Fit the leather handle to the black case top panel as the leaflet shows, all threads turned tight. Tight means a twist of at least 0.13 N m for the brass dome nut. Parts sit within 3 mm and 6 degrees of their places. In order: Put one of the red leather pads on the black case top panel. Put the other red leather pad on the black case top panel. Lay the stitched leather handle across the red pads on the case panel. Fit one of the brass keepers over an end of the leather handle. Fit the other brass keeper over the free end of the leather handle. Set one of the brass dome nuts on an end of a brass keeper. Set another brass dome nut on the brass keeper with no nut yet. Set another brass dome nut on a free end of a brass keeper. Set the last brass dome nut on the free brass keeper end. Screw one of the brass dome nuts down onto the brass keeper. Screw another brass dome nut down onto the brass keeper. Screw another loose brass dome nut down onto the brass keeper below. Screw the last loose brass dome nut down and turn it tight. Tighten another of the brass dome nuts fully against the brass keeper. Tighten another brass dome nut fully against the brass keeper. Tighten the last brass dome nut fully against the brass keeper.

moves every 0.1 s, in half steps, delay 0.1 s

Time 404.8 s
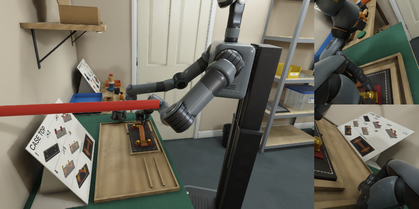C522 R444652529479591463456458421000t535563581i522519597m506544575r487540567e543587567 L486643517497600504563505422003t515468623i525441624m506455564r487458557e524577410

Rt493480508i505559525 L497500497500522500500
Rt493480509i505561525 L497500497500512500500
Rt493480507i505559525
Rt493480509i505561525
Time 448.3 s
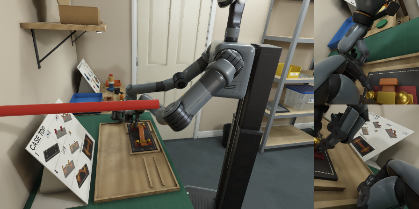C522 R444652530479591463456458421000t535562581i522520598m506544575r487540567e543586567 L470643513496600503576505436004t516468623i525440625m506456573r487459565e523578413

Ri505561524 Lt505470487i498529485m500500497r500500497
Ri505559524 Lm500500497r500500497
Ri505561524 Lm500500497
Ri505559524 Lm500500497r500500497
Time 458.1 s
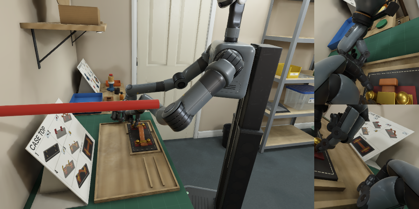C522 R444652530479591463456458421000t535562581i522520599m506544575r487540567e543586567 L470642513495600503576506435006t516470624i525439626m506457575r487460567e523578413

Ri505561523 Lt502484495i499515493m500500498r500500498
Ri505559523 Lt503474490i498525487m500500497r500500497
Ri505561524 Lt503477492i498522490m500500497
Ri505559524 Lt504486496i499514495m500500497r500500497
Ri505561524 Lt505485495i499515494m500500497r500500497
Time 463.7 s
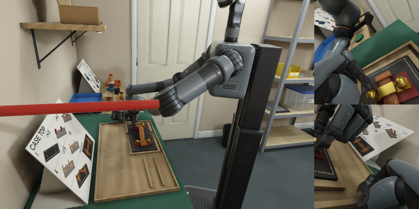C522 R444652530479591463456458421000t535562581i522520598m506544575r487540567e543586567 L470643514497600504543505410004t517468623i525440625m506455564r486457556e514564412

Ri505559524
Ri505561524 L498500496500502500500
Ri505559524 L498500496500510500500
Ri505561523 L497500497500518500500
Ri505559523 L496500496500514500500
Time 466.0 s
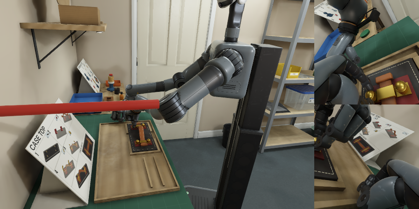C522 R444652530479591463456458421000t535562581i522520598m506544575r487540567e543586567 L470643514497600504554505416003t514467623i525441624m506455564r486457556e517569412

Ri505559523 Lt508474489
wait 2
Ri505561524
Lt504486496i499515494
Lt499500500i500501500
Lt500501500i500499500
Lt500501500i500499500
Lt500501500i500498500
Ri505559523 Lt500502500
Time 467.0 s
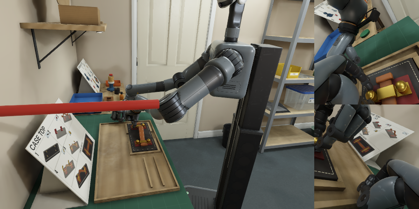C522 R444652530479591463456458421000t535562581i522520598m506544575r487540567e543586567 L470643513497600504554505416008t514470623i525437625m506455564r486457556e517569412

Ri505561523
Ri505559524
Ri505561524
hold
Ri505559524
L497500497t501501500i500499500m500501504r500501504
L496500496t502501500m500500506r500503506
Lm500500506r500502507
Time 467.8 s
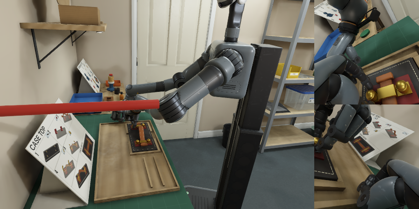C522 R444652530479591463456458421000t535562581i522520599m506544575r487540567e543586567 L470643513497600504554505416010t515472623i525436625m506455567r487459560e517569411

Ri505561523 Lt502500500m500501505r500501505
Ri505559523
Ri505561524 Lm500501502
Ri505559524 L500492500
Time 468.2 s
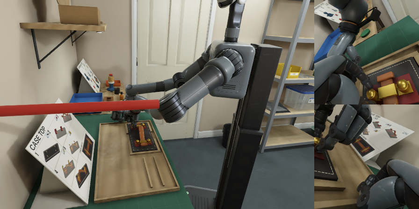C522 R444652529479591463456458421000t535562581i522520598m506544575r487540567e543586567 L470643513497600504554505416009t516472623i525436625m506456572r487460565e517569411

L500478500
Ri505561524 L501458496
L502442489500498500500m500500501r500500501
L507440466500494500500m500500502r500500502
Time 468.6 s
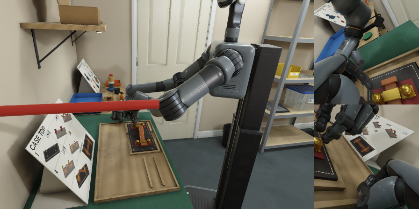C522 R444652530479591463456458421000t535562581i522520599m506544575r487540567e543586567 L470634512497600504555505416009t516472623i525436625m506457573r487460565e517565408

Ri505559523 L516448433500492500500
L522474406500492500500
L526502390501490499500
L528522387500490497500
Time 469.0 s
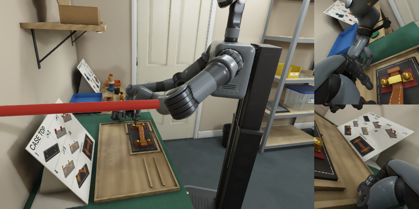C522 R444652529480591463456458421000t535562581i522520598m506544575r487540567e543586567 L475628493496600504560506420009t517472623i525436625m506457574r487460566e526557393

L527530394499492499500m500500501
L525536408499492499500
L517540429500494500500
Ri505561524 L510538454
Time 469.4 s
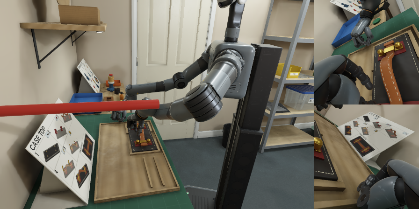C522 R444652529479591463456458421000t535562581i522520598m506544575r487540567e543586567 L480635473496600504565505424009t517472623i525436625m506457575r487460566e539552382

Ri505559524 L505536477e507506498
L501524493
L500510500
hold
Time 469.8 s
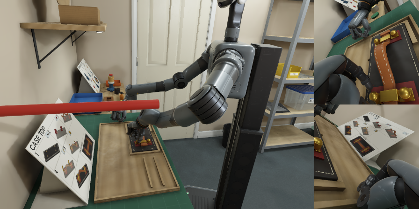C522 R444652529479591463456458421000t535562581i522520598m506544575r487540567e543586567 L480640470496600504565505424009t517472623i525436625m506457575r487460566e540553382

Ri505561524
Ri505559524
L500502500
L497506500
L497508500
Ri505561524 L499510499
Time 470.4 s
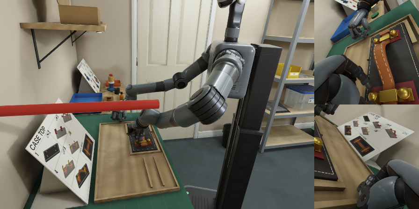C522 R444652530479591463456458421000t535562581i522520598m506544575r487540567e543586567 L480641471496600503565505424009t517472623i525436625m506457575r487460566e540554382

Ri505559524 L499510499
L500508500
hold
L500502500
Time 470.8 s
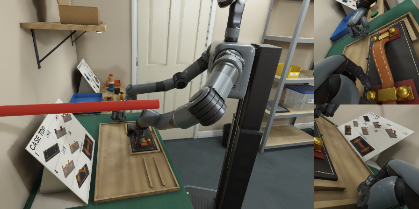C522 R444652530479591463456458421000t535562581i522520599m506544575r487540567e543586567 L480643471496600503565505424009t516472623i525436625m506457575r487460566e540555383

Ri505561524 Lt500500501
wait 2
Ri505559523 Lt500495500i499505500
Ri505560523 Lt500494500
Ri505559523 Lt500496500i499506500
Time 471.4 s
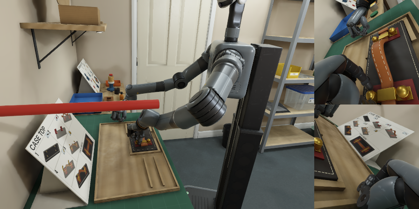C522 R444652530479591463456458421000t535562581i522520599m506544575r487540567e543586567 L480643471496600503565505424006t516470624i525439625m506457575r487460566e540555383

L499500499t501493498i499506498
Lt503482494i499517493m500500497r500500498
Ri505561524 Lt504471488i498527486r500500497
Ri505559524 Lt503476491i498523490m500500497
L499500499t504485495i499515494m500500497r500500497
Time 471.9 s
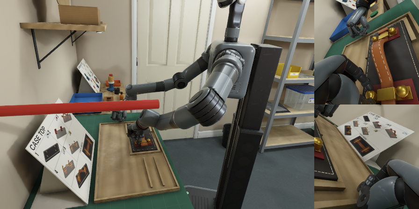C522 R444652530479591463456458421000t535562581i522520599m506544575r487540567e543586567 L480643471496600503565505424002t514467623i525441625m506456572r487460564e540555383

Lt505483494i499516493m500500497r500500497
Lt505480493i498519492m500500497r500500497
Ri505560524 Lt504486496i499514495m500500497r500500497
Lm500500497
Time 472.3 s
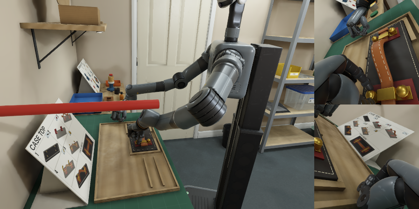C522 R444652530479591463456458421000t535562581i522520599m506544575r487540567e543586567 L480643471496600503565505424003t515468623i525440625m506456568r487460560e540555383

Lm500500497r500499497
Ri505559523 Lm500500497
Ri505560523
Ri505559523 Lm500499498r500499499
hold
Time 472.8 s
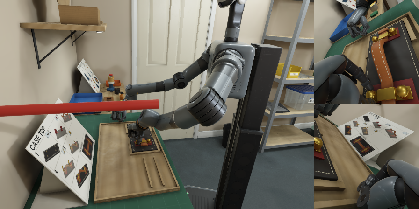C522 R444652530479591463456458421000t535562581i522520599m506544575r487540567e543586567 L480643471496600503565505424004t516468624i525440625m506456564r487458557e540555383

hold
Ri505560524
Ri505559524
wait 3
L499500499501514499500
L499500499501530499500
L499500499499538499500t504484495i499516494r500499500
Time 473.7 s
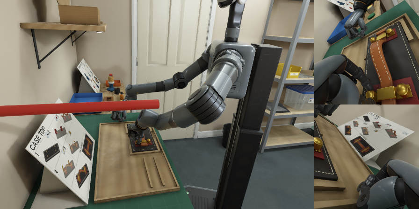C522 R444652530479591463456458421000t535562581i522520599m506544575r487540567e543586567 L480643471497600504556505417004t516468624i525440625m506455564r487458557e537551383

Ri505561523 L499500499499536499500t503486496i499514495
Ri505559523 L499500499500520500500t502486496
Ri505561523 Li499514494
Ri505559524 L500500497t501484495i499516494
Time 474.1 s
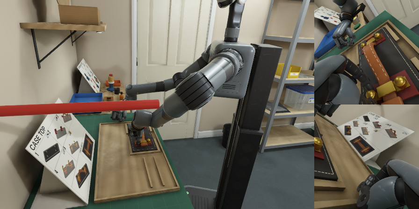C522 R444652530479591463456458421000t535562581i522520598m506544575r487540567e543586567 L480643471497600504542505409004t518468624i525439625m506455564r486457557e531544386

Lt501481494i498519492
Ri505561524 L499500499500502500500t502477491i498524489
L500500500500512500500t503475490i498526487
L500500500501522499500t504472488i498529485
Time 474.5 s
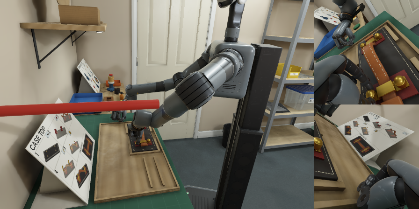C522 R444652530479591463456458421000t535562581i522521599m506544575r487540567e543586567 L480643471497600504538505408003t516467623i525440625m506455564r486457557e529542387

Ri505559523 L499500501500524497500t505471488i498530485
Ri505561523 L499500501499522499500
Ri505559524 L497498497499514501500
Ri505559524
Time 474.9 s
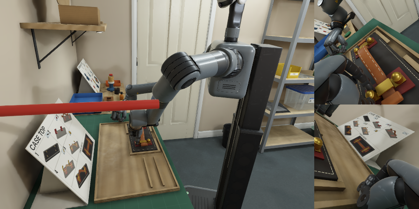C522 R444652530480591463456457421000t535562581i522520598m506544575r487540567e543586567 L480643471498600505524505403003t516467623i525440625m506455564r486457557e518530395

Ri505561524 L498498496500502500500
Ri505559523
hold
L497500500
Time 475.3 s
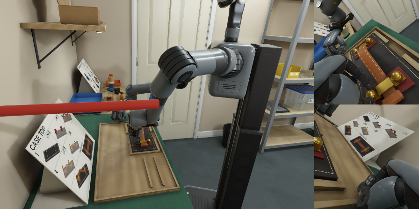C522 R444652530479591463456458421000t535562581i522520599m506544575r487540567e543586567 L480643471498600505524505403003t516466623i525439625m506455564r486457557e517528397

Ri505560524 L497500503500506500500e474472534
Ri505559524 L494500500500516500500e456452563
L493498499499516499500
Ri505561523
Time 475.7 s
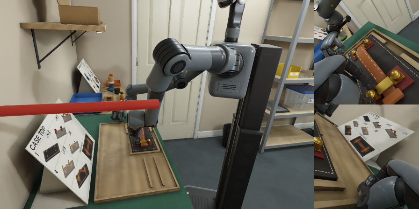C522 R444652530479591463456457421000t535562581i522521599m506544575r487540567e543586567 L480643471499600505516505401003t517466623i525439625m506455564r486457557e511521406

Ri505559523
hold
Ri505560523
Ri505559524 L497500500500496500500
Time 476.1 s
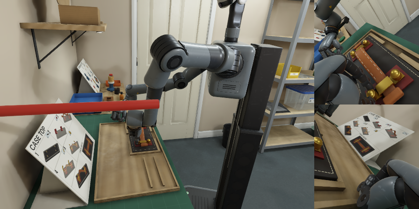C522 R444652530479591463456458421000t535562581i522520599m506544575r487540567e543586567 L480643471500600505515505401003t517466623i525439625m506455564r486457557e510521407

L497500500500492500500
Ri505560524 L499500501501490501500
Ri505559523 L497500500501490501500
L496498499500492500500
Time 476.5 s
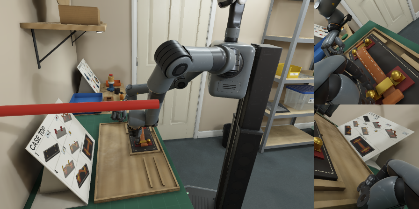C522 R444652530479591463456458421000t535562581i522521599m506544575r487540567e543586567 L480643471499600505522505403002t515466623i525440625m506455564r486457557e515526399

hold
hold
Ri505560524 L499500499500500500500
Ri505559524
hold
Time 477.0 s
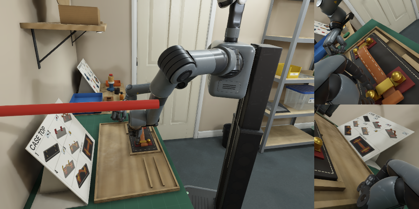C522 R444652530479591463456458421000t535562581i522520599m506544575r487540567e543586567 L480643471499600505524505403002t515466623i525440625m506455564r486457557e517528397

Ri505559523
hold
Ri505560523 L499500499
Ri505559523
hold
Ri505560524
Ri505559524 Lt504483494i498519492
Lt501497499i500503499
Lt500501500i500499500
Ri505560523 Lt500501500i500499500
Ri505559523 Lt500502500i500499500
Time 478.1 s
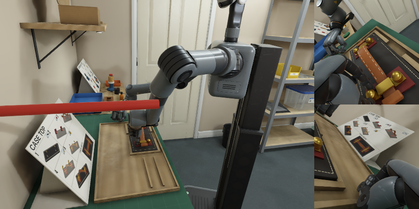C522 R444652529479591463456458421000t535562581i522520599m506544575r487540567e543586567 L480643470499600505524505403006t515468623i525436626m506455564r486457557e517528397

Lt500502500i500499500
Lt500504500i500497500
Ri505561524 Lt500503500i500497499
Ri505559524 Li500499499m500500501r500500501
Lt501501500i500501500m500501505r500501505
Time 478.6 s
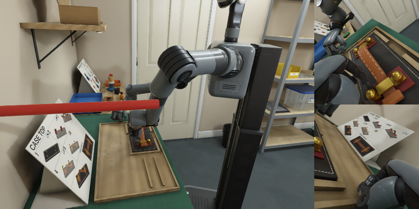C522 R444652529479591463456458421000t535562581i522520598m506544575r487540567e543586567 L480643470499600505524505403011t515472623i525434625m506455564r486457557e517528397

Lm500502507r500501505
Ri505561524 Lt501500500i500501500m500501507r500501505
Ri505559524 Lt501500500m500500506r500501505
L497500500m500499504r500501504
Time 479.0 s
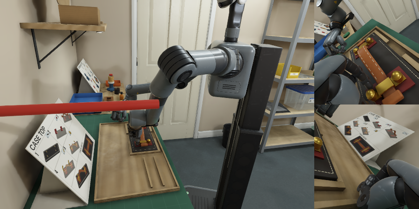C522 R444652530479591463456458421000t535562581i522520599m506544575r487540567e543586567 L480643471499600505524505403010t516472623i525435625m506457572r487459564e517528397

Lr500501503
L497498500
Ri505560523 Lm500500501
hold
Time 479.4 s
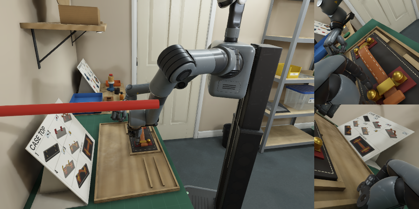C522 R444652529479591463456458421000t535562581i522520598m506544575r487540567e543586567 L480642471499600505524505403010t517472623i525435625m506456575r487460566e516527398

hold
Ri505559524 L501502499
L506502503
Ri505561524 L506502505500492500500
Ri505559524 L501500501500482500500
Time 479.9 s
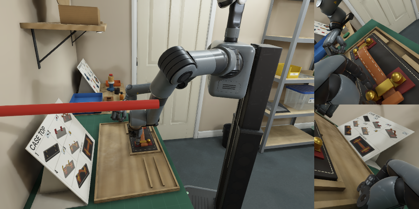C522 R444652530480591463456458421000t535562581i522520599m506544575r487540567e543586567 L481643472499600505526505404011t516473624i525435625m506456575r487460566e520532394

L498500493500478500500
Ri505560524 L497500497500474503500
L497500500500472503500
L500500497501470501500
